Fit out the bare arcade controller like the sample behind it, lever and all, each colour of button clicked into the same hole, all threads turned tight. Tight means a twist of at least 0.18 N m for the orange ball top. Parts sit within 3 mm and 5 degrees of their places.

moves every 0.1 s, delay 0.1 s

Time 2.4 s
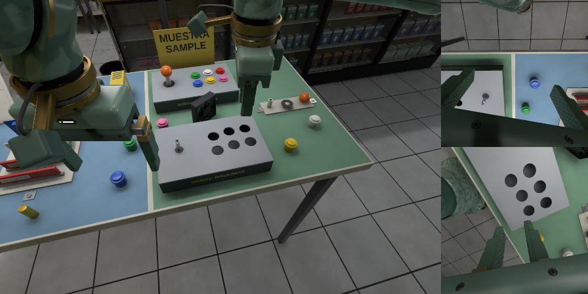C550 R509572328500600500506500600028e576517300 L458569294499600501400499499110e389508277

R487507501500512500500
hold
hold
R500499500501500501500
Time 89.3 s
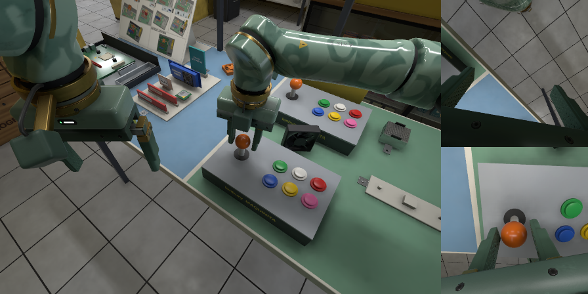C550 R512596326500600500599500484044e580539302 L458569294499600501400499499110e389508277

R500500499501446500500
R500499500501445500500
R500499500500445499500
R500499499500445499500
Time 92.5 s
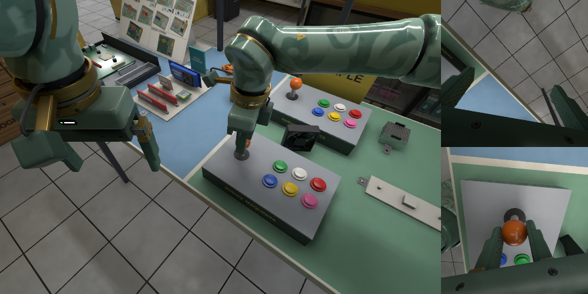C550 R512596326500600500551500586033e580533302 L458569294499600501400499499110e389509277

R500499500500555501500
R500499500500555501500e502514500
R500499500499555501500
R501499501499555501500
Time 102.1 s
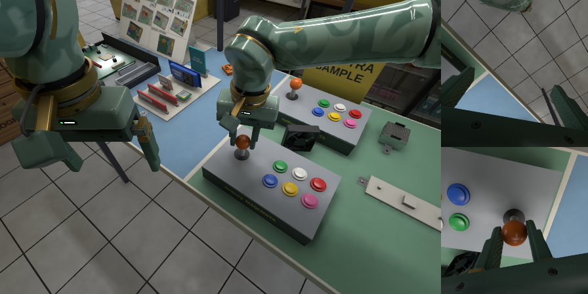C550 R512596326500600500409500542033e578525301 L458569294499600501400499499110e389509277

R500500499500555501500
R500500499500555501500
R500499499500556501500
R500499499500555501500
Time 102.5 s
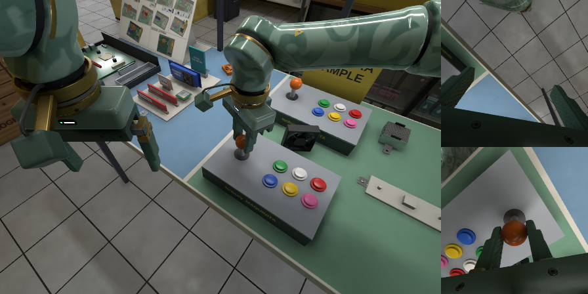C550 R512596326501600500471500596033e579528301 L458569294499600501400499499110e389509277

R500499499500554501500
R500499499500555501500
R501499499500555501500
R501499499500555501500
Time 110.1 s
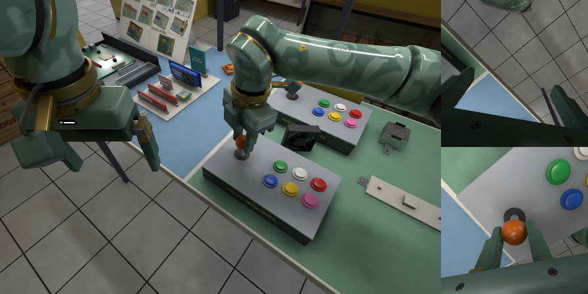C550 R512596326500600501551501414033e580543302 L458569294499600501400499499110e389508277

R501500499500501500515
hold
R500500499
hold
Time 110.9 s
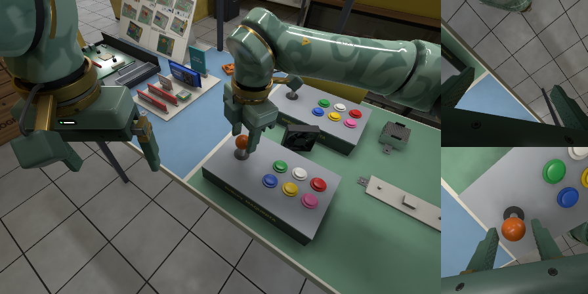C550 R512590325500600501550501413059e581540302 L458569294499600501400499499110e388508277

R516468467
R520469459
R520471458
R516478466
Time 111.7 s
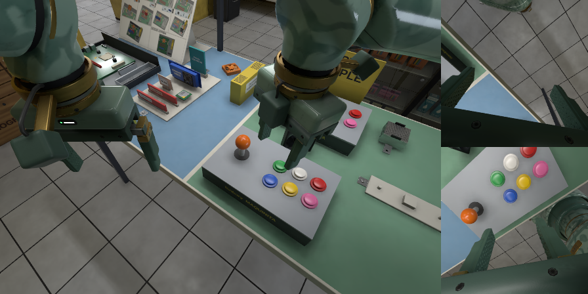C550 R523573303499600501550501413060e594531296 L458569294499600501400499499110e388509277

hold
hold
hold
hold
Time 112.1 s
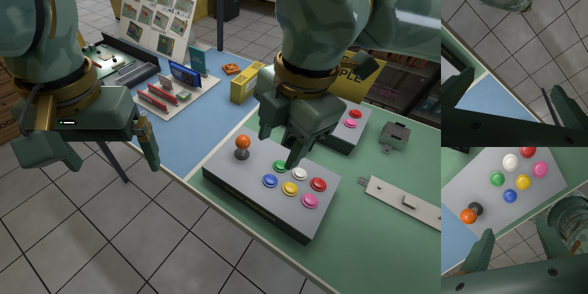C550 R523573303500600500550501413060e594531296 L458569294499600501400499499110e388508277

hold
hold
hold
hold
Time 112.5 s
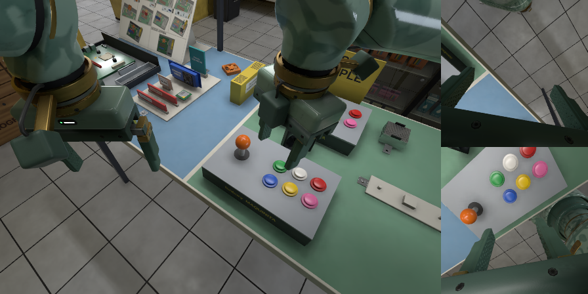C550 R523573303500600500550501413060e594531296 L458569294499600501400499499110e389508277

done
